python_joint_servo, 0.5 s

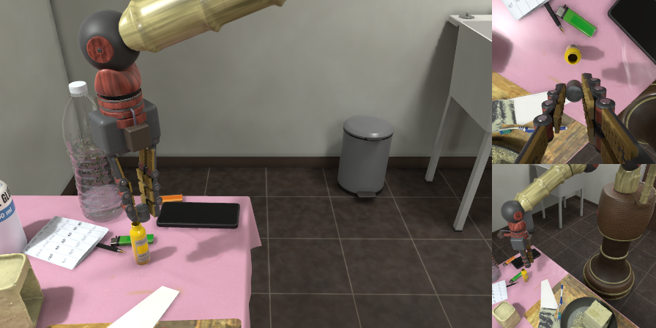R joints -43 57 35 19 0 69 -134, 631 553 151, -1 -1 -100, -6 -100 1, 21. Torso joints 302. Camera 74 832 595, 62 -58 -52, -69 -72 -1
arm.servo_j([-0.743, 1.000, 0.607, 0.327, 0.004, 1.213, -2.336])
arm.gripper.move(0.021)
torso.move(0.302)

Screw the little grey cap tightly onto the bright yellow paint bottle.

arm.servo_j([-0.732, 1.092, 0.535, 0.286, 0.003, 1.223, -2.339])
arm.gripper.move(0.000)
